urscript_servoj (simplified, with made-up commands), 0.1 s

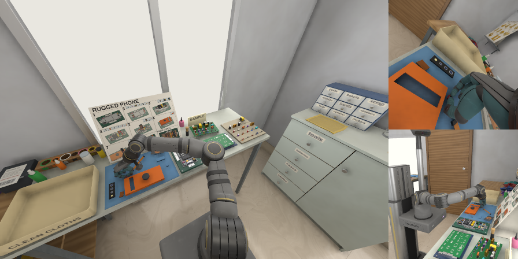R joints 32 81 95 94 -70 59 -18, 477 257 854, 0 0 -100, 21 98 0, 0, tips 15 29 91, 16 47 92, 5 36 59. Torso joints 447. Base. Camera 16 120 1431, 69 -35 -63, -46 -89 0
servoj([0.5635, 1.4096, 1.6568, 1.6426, -1.2140, 1.0252, -0.3159])
rq_move(255)
set_thumb([0.015, 0.029, 0.091])
set_index([0.016, 0.047, 0.092])
set_middle([0.005, 0.036, 0.059])
set_torso([0.447])
set_base([0.000, 0.000, 0.0000])

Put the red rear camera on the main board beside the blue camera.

servoj([0.5670, 1.4042, 1.6554, 1.6482, -1.2182, 1.0201, -0.2991])
set_thumb([0.015, 0.032, 0.090])
set_index([0.016, 0.044, 0.091])
set_middle([0.005, 0.037, 0.058])
set_base([0.000, 0.000, 0.0003])
